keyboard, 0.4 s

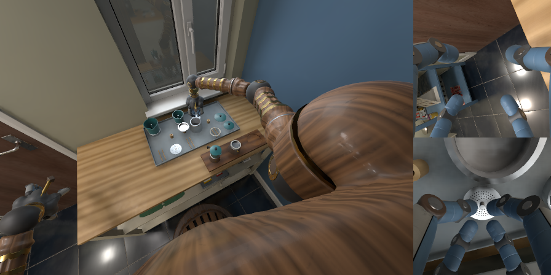R -81 801 752, 0 100 0, -79 0 62, 25, tips 0 -22 179, 22 0 179, 0 22 179, -22 0 179. L -758 704 113, -63 71 32, 67 29 68, 90, tips 0 55 179, 54 0 179, 0 -55 179, -54 0 179. Base. Head -29 57. Camera 858, 0 84 55, 100 0 0

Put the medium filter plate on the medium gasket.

R> f30 w1 x1
